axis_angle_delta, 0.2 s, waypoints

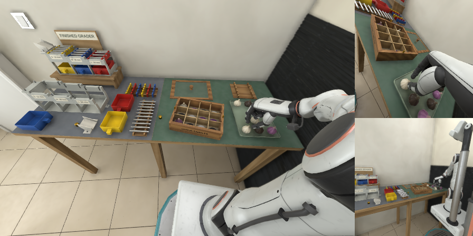R 480 -145 77, 6 5 -100, 76 64 8, 4, tips 21 48 177, 22 85 178, 9 62 105, -14 57 94, -31 56 85. Base. Camera 16 168 614, 63 10 -77, 16 -99 0

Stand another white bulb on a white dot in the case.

position: -0.2 0.3 -1.7; rotation: -0.50 -0.67 0.55 0.3; gripper: 0.0; thumb: 0.0 0.6 0.0; index: 0.1 -0.6 0.0; middle: 0.0 0.0 0.0; ring: 0.0 0.0 0.0; little: 0.0 0.0 0.0
base: 0.0 0.0 0.0
